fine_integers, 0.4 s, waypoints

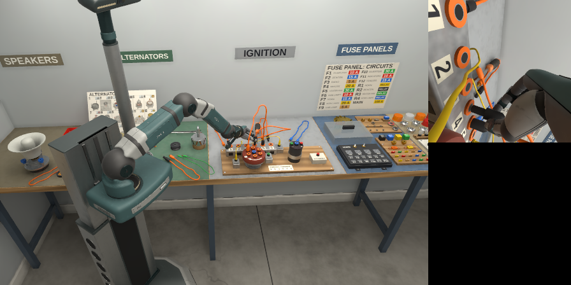R 250 750 965, 66 47 -58, -56 83 3, 5, tips 15 32 124, 16 59 125, 7 45 62. Base. Camera 798 -485 1895, -45 68 -58, 84 54 -2
25002,75000,96521,-6335,21179,3691,505,1534,3196,12384,1595,5903,12483,670,4500,6178,0,0,0

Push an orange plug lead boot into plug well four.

24903,74891,96179,-6329,21177,3695,0,1736,4574,11958,1809,4557,11975,667,4505,6173,0,0,2
